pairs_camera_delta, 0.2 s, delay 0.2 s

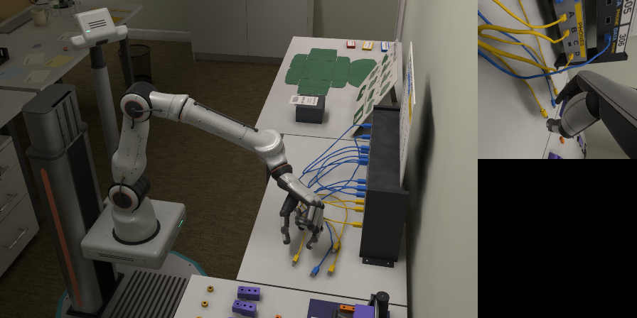R 175 238 1599, -19 98 -7, 96 16 -24, 27, tips 21 33 177, 22 100 178, 9 62 106, -14 57 93, -30 55 84. Base. Camera 1144, -3 -83 -55

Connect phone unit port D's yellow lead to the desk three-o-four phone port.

position x=+3 y=+1 z=+6 rotation rx=-9.8 ry=+3.3 rz=+4.3 grip=-1 thumb thumb_x=+0 thumb_y=+1 thumb_z=+0 index index_x=+0 index_y=-1 index_z=+0 ring ring_x=+0 ring_y=+1 ring_z=-1 little little_x=+0 little_y=+0 little_z=+0 | base forward=+0 left=+0 turn_left=+0.0
